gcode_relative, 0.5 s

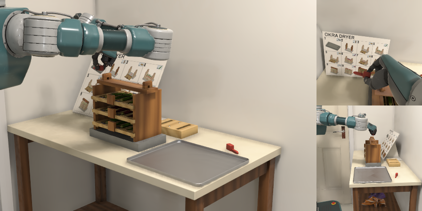R 567 -7 1028, 24 41 -88, 87 -50 0, 4, tips 15 33 124, 16 59 125, 6 45 63, -10 43 56, -22 42 51. Base. Camera -943 -1022 1342, 86 44 -25, 46 -89 0

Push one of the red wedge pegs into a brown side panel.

G91 G1 X-46.2 Y-99.9 Z-5.5 A0.1 B-0.5 C6.0 S0.0
